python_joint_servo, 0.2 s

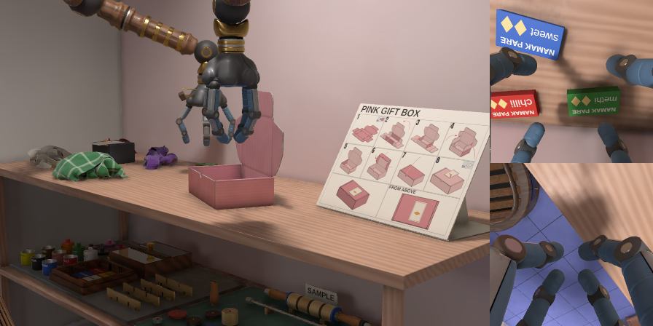R joints 42 93 -118 124 76 -65 140, 519 -148 213, 0 0 -100, 56 -83 0, 32, tips 0 -26 179, 25 0 179, 0 26 178, -26 0 178. L joints 68 78 -111 80 82 -68 0, 660 562 121, 0 -1 -100, -96 27 0, 111, tips 0 66 179, 65 0 179, 0 -65 179, -65 0 179. Torso joints 497. Base. Camera 72 -1559 373, 32 94 -15, 95 -32 0
right.servo_j([0.738, 1.627, -2.060, 2.166, 1.326, -1.133, 2.441])
right.gripper.move(0.032)
right.move_thumb(0.000, -0.026, 0.179)
right.move_index(0.025, 0.000, 0.179)
right.move_middle(0.000, 0.026, 0.178)
right.move_ring(-0.026, 0.000, 0.178)
left.servo_j([1.183, 1.368, -1.935, 1.394, 1.434, -1.179, -0.004])
left.gripper.move(0.111)
left.move_thumb(0.000, 0.066, 0.179)
left.move_index(0.065, 0.000, 0.179)
left.move_middle(0.000, -0.065, 0.179)
left.move_ring(-0.065, 0.000, 0.179)
torso.move(0.497)
base.move(0.000, 0.000, 0.000)

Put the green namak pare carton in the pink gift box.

right.servo_j([0.739, 1.629, -2.059, 2.167, 1.328, -1.133, 2.439])
right.move_thumb(0.000, -0.025, 0.179)
left.servo_j([1.148, 1.361, -1.912, 1.250, 1.467, -1.182, -0.053])
left.gripper.move(0.112)
left.move_index(0.066, 0.000, 0.179)
torso.move(0.496)
